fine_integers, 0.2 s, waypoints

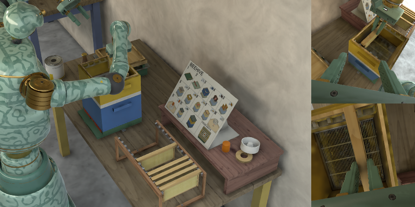R 542 29 316, -2 21 -98, 100 1 -2, 16. L 476 250 458, 38 -66 -64, -87 -50 0, 62. Base. Camera -294 -1726 1664, 39 66 -64, 86 -51 0
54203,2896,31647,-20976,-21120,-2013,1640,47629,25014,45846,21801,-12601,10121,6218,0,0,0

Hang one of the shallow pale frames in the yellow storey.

54174,2732,30870,-21053,-21109,-2045,30,47616,24994,45827,21803,-12603,10120,6218,18,0,0
